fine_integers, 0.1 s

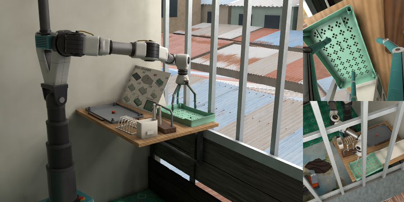R 720 -273 95, 0 0 -100, -49 87 0, 155, tips 0 -84 199, 73 42 200, -72 42 200. Base. Camera -1052 -1757 751, 69 68 -26, 70 -71 0
72029,-27261,9521,7981,-30353,52,15464,0,-8355,19943,7279,4217,19975,-7245,4150,19977,0,0,0

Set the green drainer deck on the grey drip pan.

72009,-27341,9576,7988,-30349,81,15461,0,-8339,19948,7280,4228,19977,-7189,4184,19972,0,0,0
